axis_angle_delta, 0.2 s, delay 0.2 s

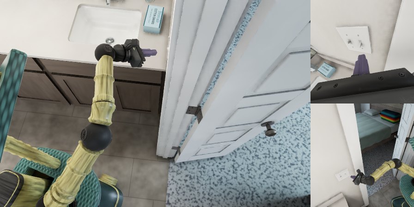R 196 719 1415, 63 64 -44, 70 -71 -2, 0. Camera 413 162 2257, -13 37 -92, 93 38 2

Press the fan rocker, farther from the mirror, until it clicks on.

position: 0.3 2.3 0.2; rotation: -0.66 0.06 -0.75 3.0
